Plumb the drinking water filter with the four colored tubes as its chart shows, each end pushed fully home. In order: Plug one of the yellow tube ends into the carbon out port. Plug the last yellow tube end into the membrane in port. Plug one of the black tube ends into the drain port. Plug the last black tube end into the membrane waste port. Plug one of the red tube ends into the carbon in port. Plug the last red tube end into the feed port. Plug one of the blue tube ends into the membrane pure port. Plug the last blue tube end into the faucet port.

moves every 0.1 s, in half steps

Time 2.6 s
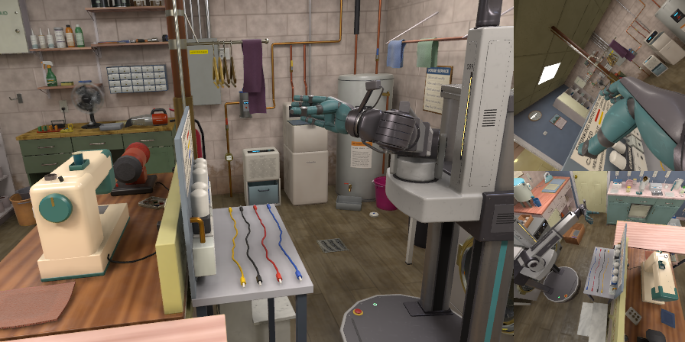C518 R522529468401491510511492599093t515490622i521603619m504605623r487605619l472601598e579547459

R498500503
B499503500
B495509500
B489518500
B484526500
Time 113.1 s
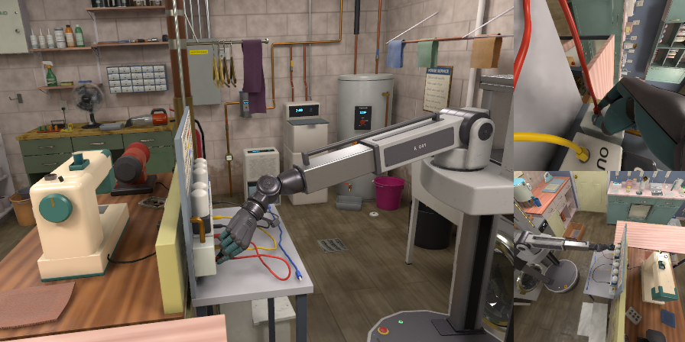C518 R470628470424565494508500400000t514541621i517563622m507533570r492529564l483531556e526590509

R481504504
R489504502
R497502501
R502502501
R504500501
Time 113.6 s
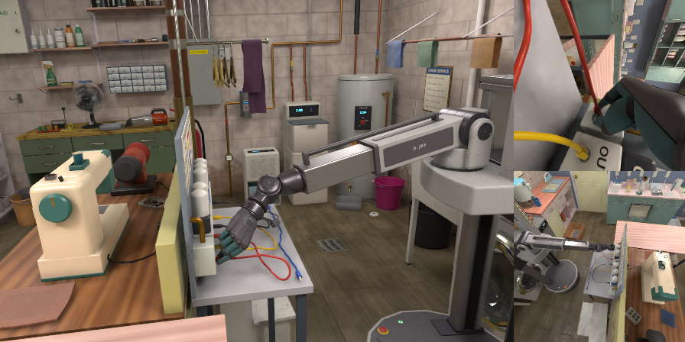C518 R470629471424565495507500400000t514543621i517564623m507533570r492529564l483531556e527590509

hold
R502500501t506526486i504474491
Rt506528484i504472489
Rt506521490i504480494
Rt504516493i502485496
Rt501506498i500495499r500500499l501500500
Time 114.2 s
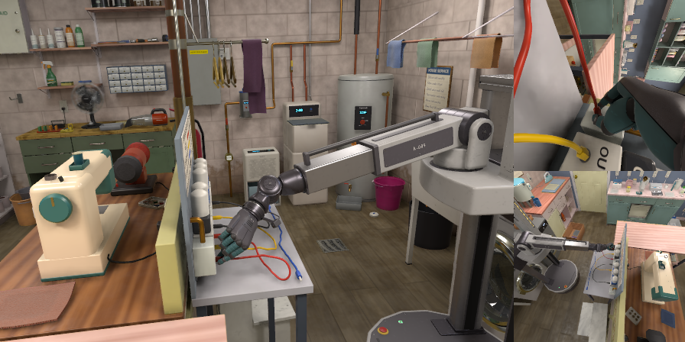C518 R470629471424565495507500400000t514542621i517564622m507533570r492529564l483531556e528590509

R501498503t499500500i499501500r501500500l501500500
Rt500500499r499500500l500500501
Rt500500499i499501500r499500500l500500501
R499500502t500499499
Rt501498500i500503500
Rt501490500i500509500m500500503r500500503l500500502
Rt502486500i500510500m499501510l500500509
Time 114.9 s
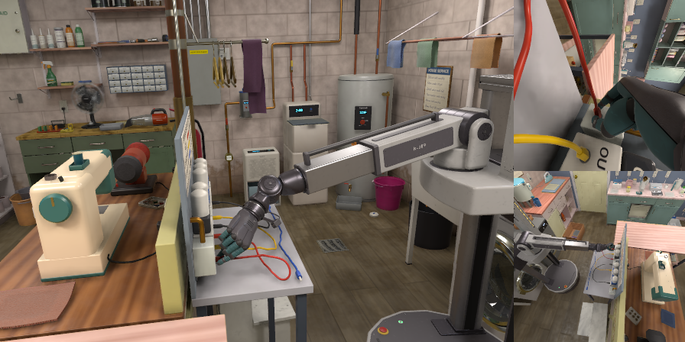C518 R470629471424565495507500400000t513537621i515569623m507533571r492528565l483531557e528590509

Rt501487500m500501507r500502509l500500506
Ri500502500m499502510l500501509
Rt501497501i500499500m500502507r500501505
Ri500498500m500502507r500501503l500501506
Ri500497500m500501503r500501503l500501502
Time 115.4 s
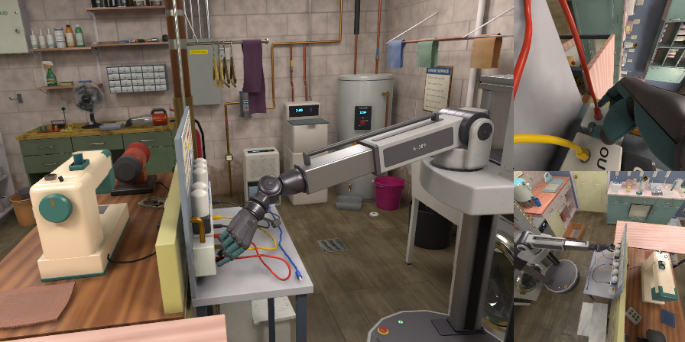C518 R470629471424565495507500400016t515524622i515575623m507535585r492531576l482531568e528590509

Rm500501503l500501502
Ri500497500l500501502
hold
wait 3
R501496503t500502500i500502500
R505488503t500503500i500499500
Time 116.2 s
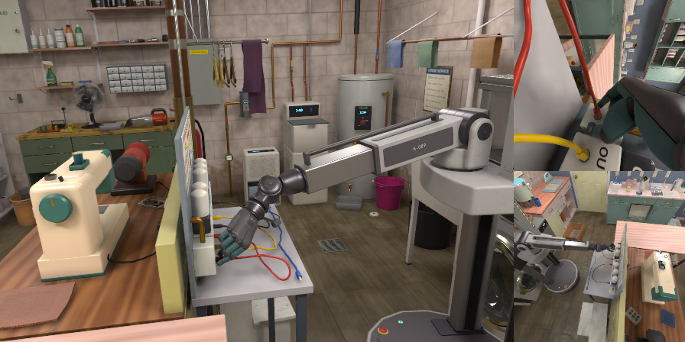C518 R471628471424565495507500400014t515525622i516572623m507536587r492531578l482532570e528589509

R511474505
R521458515500504500500
R529452529500508500500i500499500
R530468559502520501500i500498500
R527488588501530503500
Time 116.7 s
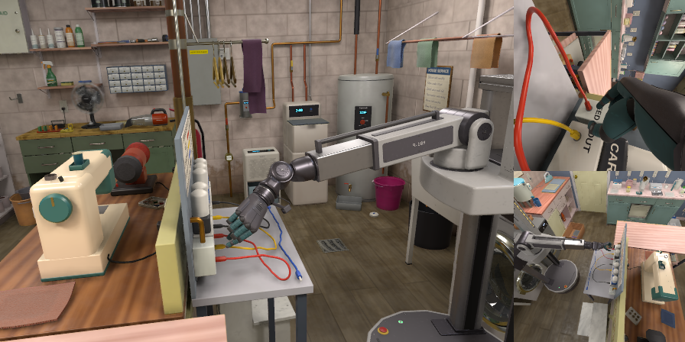C518 R477619480424564503497501400011t515527622i516570623m507536587r492531578l482532570e536581513

R524502603501536503500
R521506604501538503500t500506499i500498500m500500499
R520508603502538504500t500501500i500502500m499500500
R521508604503538502500i500501500
R521510601502540501500t500497500i499500500
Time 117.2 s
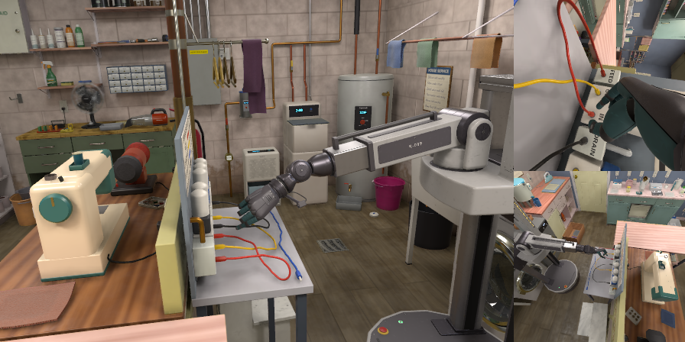C518 R483621505426562526467501406009t515529622i516569623m506536587r492531578l482532570e551583526

R520512603501540503500
R521514604502538504500
R520514606503538502500
R518516604503540502500
R520516606503540502500
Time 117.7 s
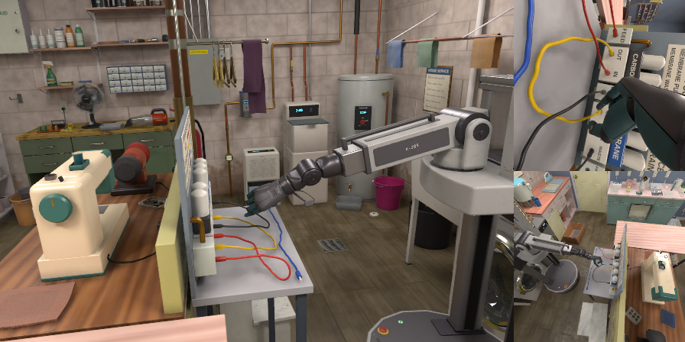C518 R490624536440560553434500425010t515527622i515568623m506536587r492531578l482532570e560586536

R521518604503538502500
R520520603502538501500
R518522604501540503500
R518522604502540504500
R518524604503538502500
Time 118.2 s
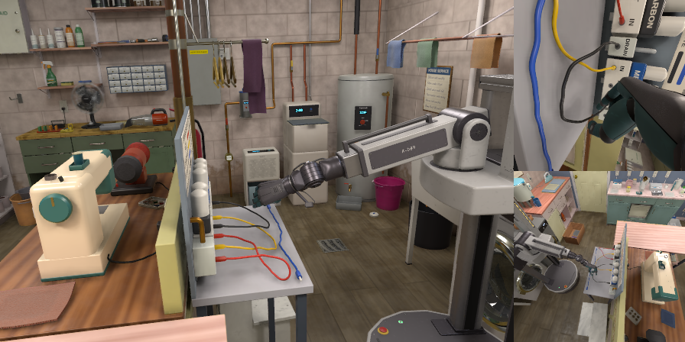C518 R497630564460559570413498451010t515527622i515568623m506536587r492531578l482532570e565591546

R517524603503538502500
R517524603503538502500
R517526599502536501500
R516526591502530501500
R513528577502524501500
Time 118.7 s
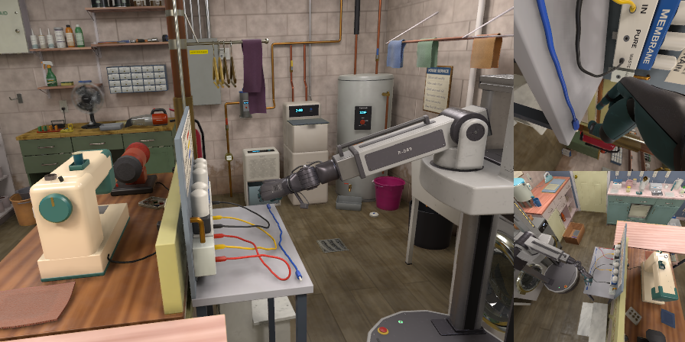C518 R502636589481558580402496479010t515527622i515568623m506536587r492531578l482532570e563597556

R511524556502516501500
R506516538501510498500
R502506518
R498502506500502500500
hold
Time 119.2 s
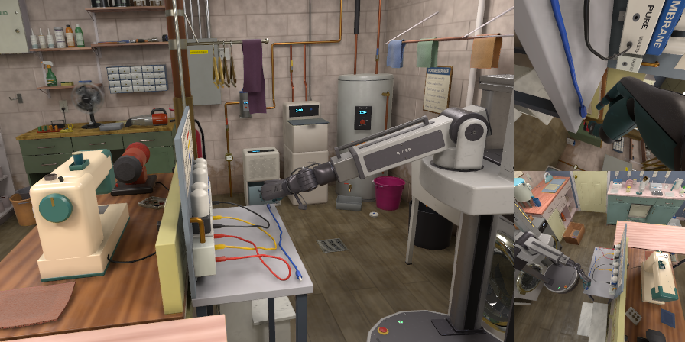C518 R504639596486557581401496485010t515527622i515568623m506536587r492531578l482532570e562600561

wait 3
R500502500
hold
hold
R497502501
hold
hold
R500508500t500503500i500498500
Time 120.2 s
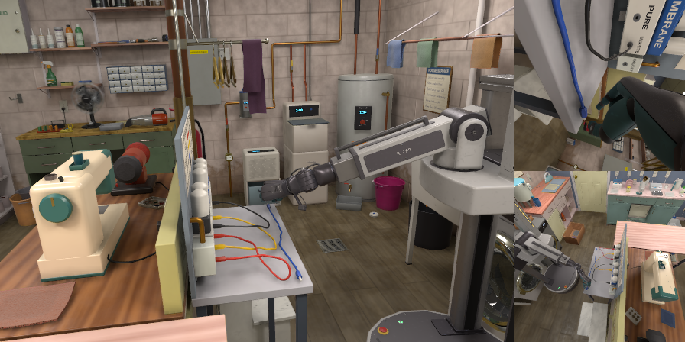C518 R504639596486557581401496486010t515527622i515568623m506536587r492531578l482532570e562600561

R500518500m501500500
R500524500t501513497i502488498m501499497r500499497l501500498
R499526502t500501500i500498500m500501500r499500500l500500501
R499526502t500505499i501494499m500500499r500500499l501500500
R499522502t501510496i502489497m500499496r500499496l501499497
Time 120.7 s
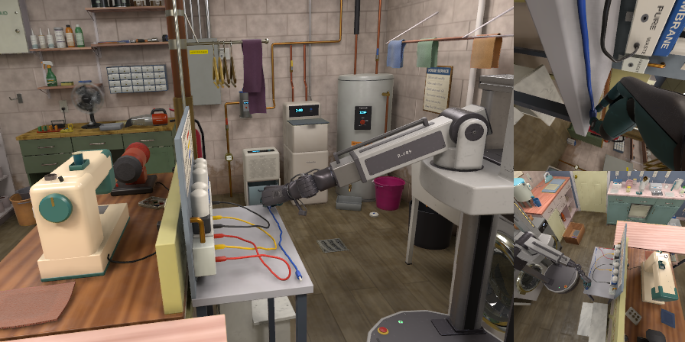C518 R504645596486557581401496485001t516533621i516562622m506536586r491531578l482532570e562605561

R500514500t500500501i500501500m500500501r500500501l500500501
Rt502503500i501494499m500500501r500500501l500500501
R499506502t504514495i503481494m500499499r500500498l501500499
Rt507525488i506469488m500498496r500499496l502499496
Rt507526486i506468486m500498496r500499496
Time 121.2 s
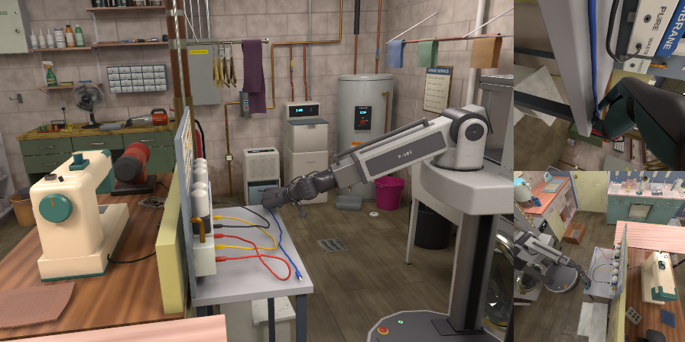C518 R504646596486557581401496485000t513537620i516561622m506535583r492531575l482531567e562606560

Rt507527486i507467485m500498496r500499496l502500496
Rt507527486m500499496r500499496l501500496
Rm500499496r500499496l501499496
Rt507527486m500499496r500499496l501499496
Rm501499496r500499496
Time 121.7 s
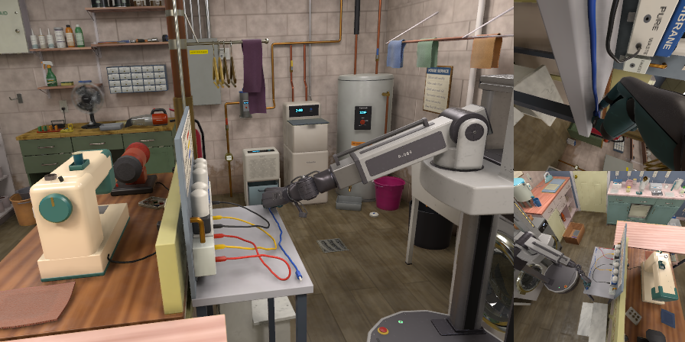C518 R504646596486557581401496485000t514537620i516559622m506532577r492529569l484530560e562606560

Rm501499496r500499496l500500498
R499504502m500499496r500499496
R499494502
R499478502499496497500m500500497r500500497l500501499
R493460495501488496500t505526488i505472488
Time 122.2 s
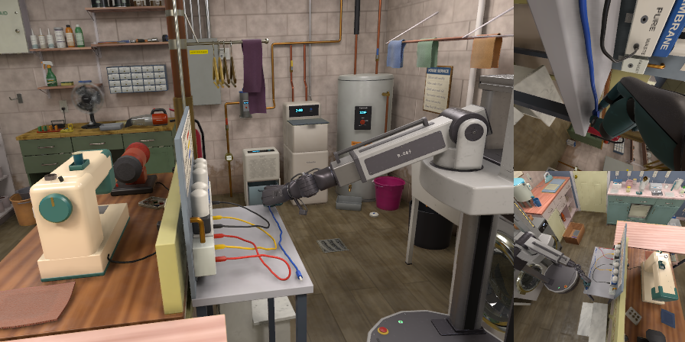C518 R504644596485557581401497484000t517536621i516558622m507531572r492528566l483530558e562604561

R489450488501480496500t502518493i503481493m500501498r500500497l500501498
R479452478499472494500t501515494i503485495m500501498r500501497
R473460472497466493500t501518493i503482494l501500500
R470464470497464493500t501522490i504479492
R468462469497462493500t502524488i505475490
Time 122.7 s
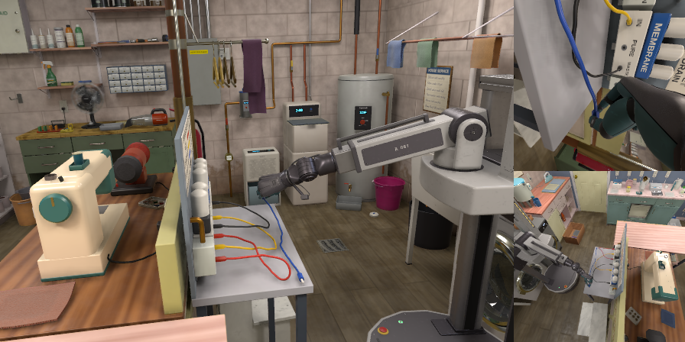C518 R498632589469559574408502460000t518536621i516558621m507532570r493529563l483531556e563593564

R468464469497462493500t502528486i505473488
R469466471497462493500t502530484i506470486
R469470471499462494500
R468474469498462496500r499500499
R468478469498462496500
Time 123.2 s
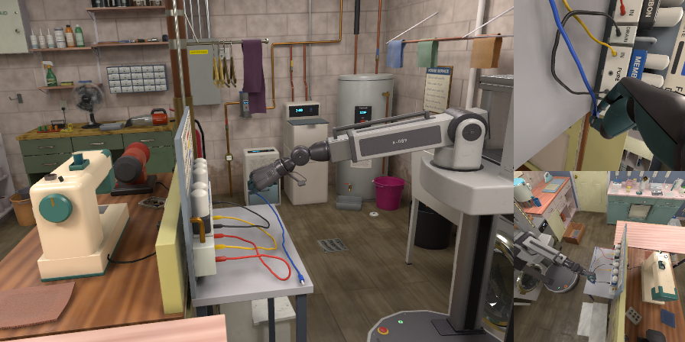C518 R489623580447562558430506429000t518536621i516558621m507532570r492529563l483531556e559584569

R468482469497460498500
R470486470496460499500
R470490470496460499500
R470494470497460501500
R470498470496462502500
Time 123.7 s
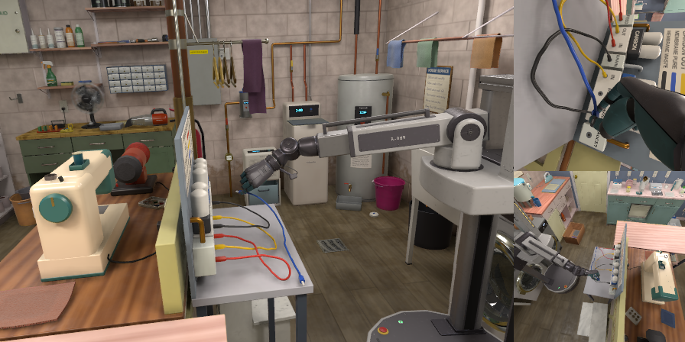C518 R480619571431563535459505409000t518536621i516558621m507532570r492528564l483531556e550580575

R471500471496462502500
R472504474496462502500
R470504473496462502500
R470504473496462502500
R470506473496462502500
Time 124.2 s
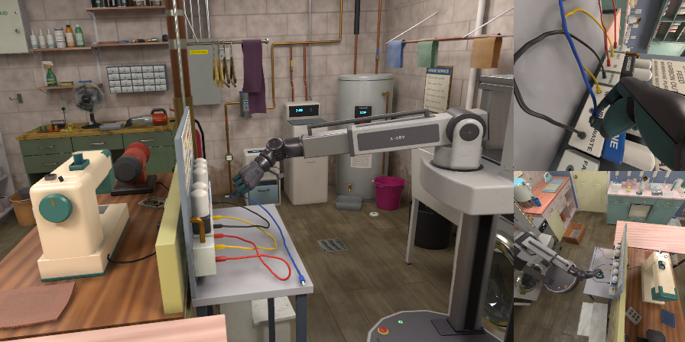C518 R473620562422562508492502400000t518536621i516558621m507532570r492528564l483531556e538582581

R469510474495464504500
R470524477498472503500
R470538480498478503500
R475538483499486502500t500527486i505474489
R482530490499492502500t499520491i503482493
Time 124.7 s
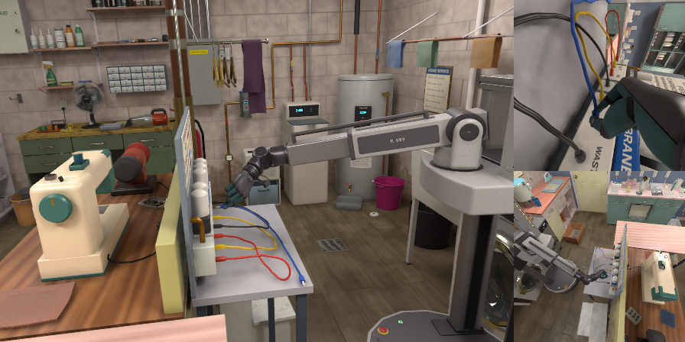C518 R465627556420560490513500401000t517536621i516558621m507532570r492528564l483531556e525590584

R492516494500496500500t498514494i502487496
hold
R500502500
Rt500513495
hold
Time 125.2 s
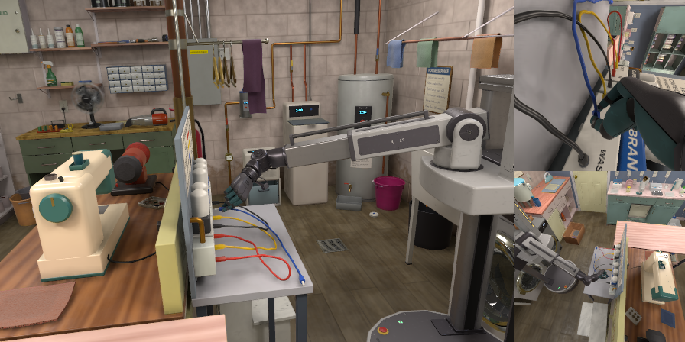C518 R465629555421560489514500401000t515536621i516559622m507532570r492528564l483531556e523592584

hold
R497500501499498497500
R494498498501498496500
R492498497501498496500
R494500498501498496500
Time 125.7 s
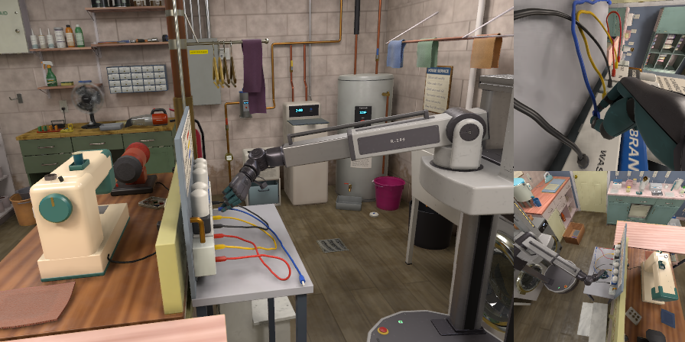C518 R464628555422562488515500401000t515536621i516559622m507532570r492528564l483531556e521591583

R491500499
R487500498
R484500499
R486500500
R486500500
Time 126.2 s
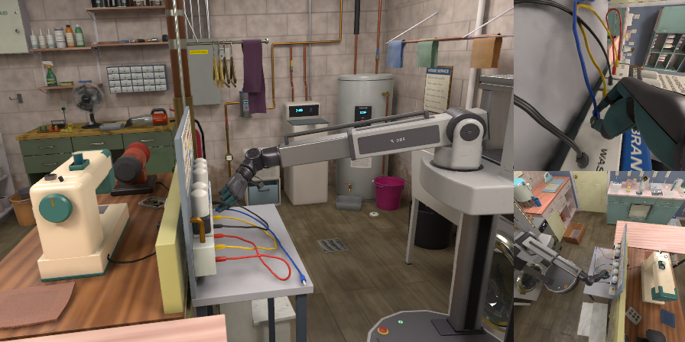C518 R461629554423563488515500401000t515536621i516559622m507532570r492528564l483531556e518591583

R483500500t502517493i503483495
R482502502t502520491i504480493
R482502502t502524489i504477491
R482504502t501526487i501474489
R480504501t502528485i499471486
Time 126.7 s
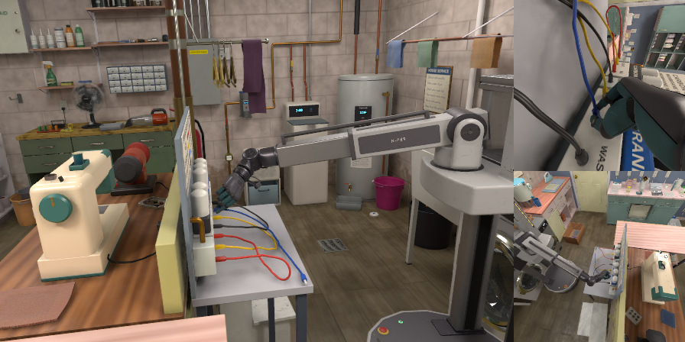C518 R458629554423563488516500401000t516538620i518559622m507532570r492528564l483531556e515591583

R477504501t503528485i503468485
R479504503
R480504501500502500500t503526486
R483504500
R490504500
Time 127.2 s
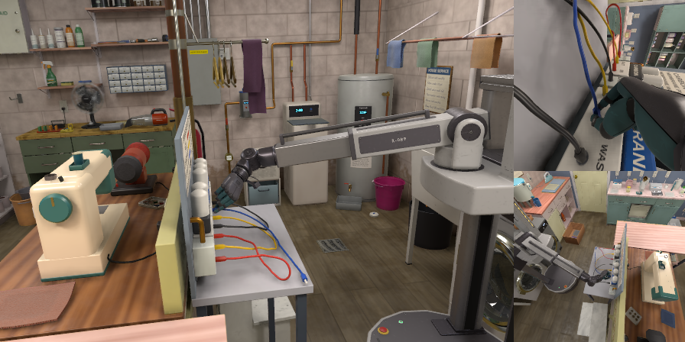C518 R457629554424563488516500401000t517539620i517560622m507532570r492528564l483531556e513591583

R497502501
R503500499
R506500499
R506498499
Rt504525488i505471488
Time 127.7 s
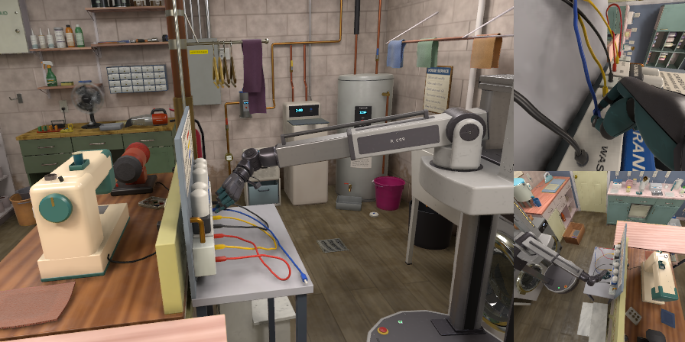C518 R458629554423563488515500401000t515538620i517559622m507532570r492528564l483531556e515591583

Rt505528485i506468485
hold
Ri506469486
Rt504522490i505476491l500500501
R502500501t501508497i501492498r500500499l500500501
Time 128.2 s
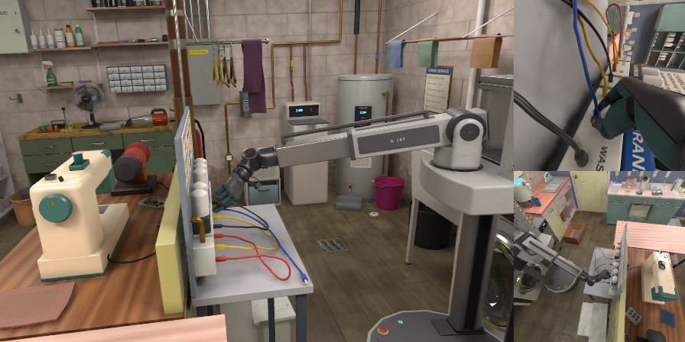C518 R458629554423563489515500401000t515537621i516559622m507532570r492528563l483531556e515591583

R499500502t500499500i500501500r501500500l501500500
Rr501500500l501500500
Rr499500500
Rt500499500i499500500r499500500
R500498500t500497500i500502501
R504488501t500493500i499506501m500500504r500500503l500499504
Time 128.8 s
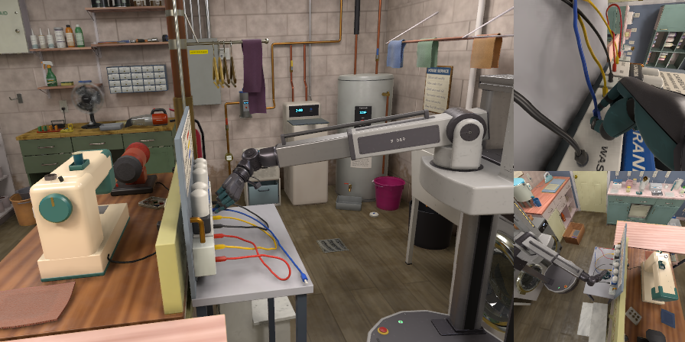C518 R458629554423563488515500401000t515535621i516562622m507532570r492528564l483531556e515591583

R511474502t500492501i499506501m500501507r500499505l500500508
R523458501498502496500m499502512r499501508l500500506
R533450494496506492500m499502507l500502509
R536460479490512486500m500502506r500501504
R535480463485518480500m500501503r500501503l500501505
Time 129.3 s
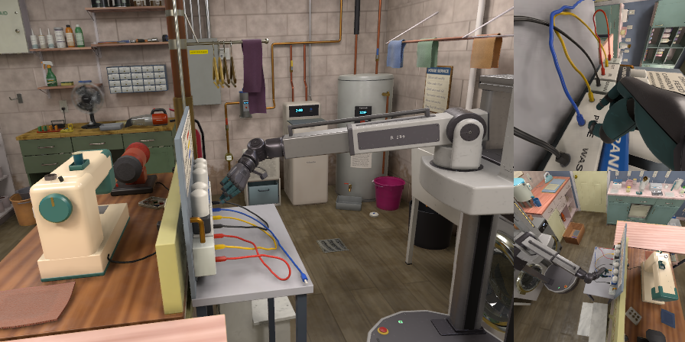C518 R465619552426567489510496401009t515527622i515568623m506535581r492529574l482531566e521582581

R534492458482520476500m500501503r500501503l500501504
R533494455484520474500m500501503
R532496456484520474500m500501503r500501502
R532496456482522476500m500501503l500501502
R531496458482522476500
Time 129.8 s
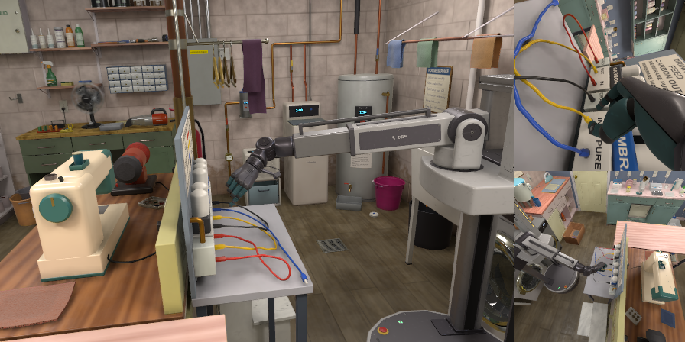C518 R475618540441580491488480403011t515527622i515568623m506536586r492531578l482532570e530579570

R531496458481520475500
R532496456481520475500
R531496458484522474500
R532496456484522474500
R534498458481520475500
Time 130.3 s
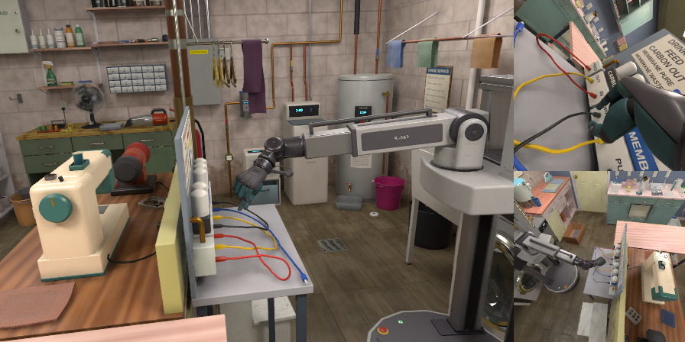C518 R484617528459590487463470412011t515527622i515568623m506536587r492531578l482533571e537577560

R535500456481520475500
R535500456484522474500
R532500456484522474500
R535502456481520475500
R535504456482520476500
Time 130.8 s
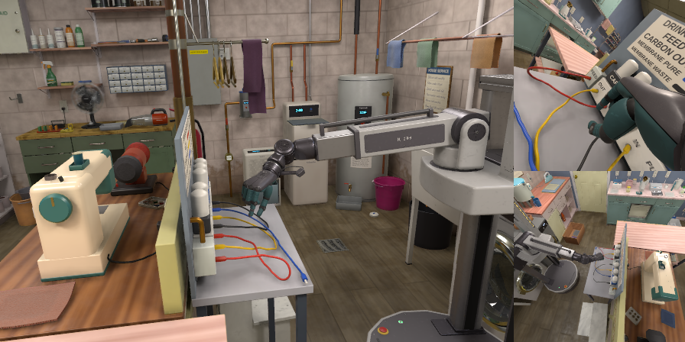C518 R493617517475594479442468425011t515527622i515568623m506536587r492531578l482533571e545577551

R536504454482520476500
R536504454482522473500
R536504454482522473500
R537506453482520476500
R537508453482520476500
